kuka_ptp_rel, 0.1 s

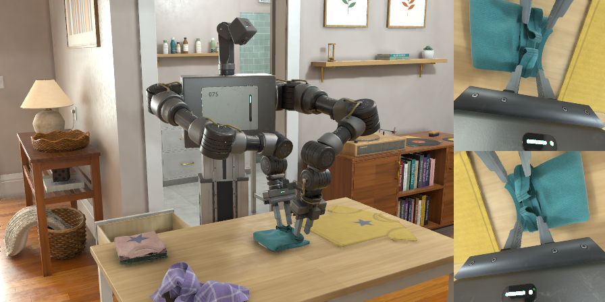R joints 72 -23 -103 88 -84 -35 3, 364 153 850, 31 11 -95, 33 -94 -1, 30. L joints 85 26 -112 93 -67 12 -4, 454 190 850, -29 -11 -95, -33 94 -1, 31. Torso joints 781. Base. Camera 1910 -262 1445, -97 13 -21, 14 99 -1

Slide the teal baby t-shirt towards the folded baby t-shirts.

R: PTP_REL {A1 0.00, A2 0.02, A3 0.02, A4 -0.05, A5 0.04, A6 0.03, A7 -0.09}
L: PTP_REL {A1 0.83, A2 0.44, A3 0.36, A4 0.71, A5 -0.77, A6 0.57, A7 0.53}
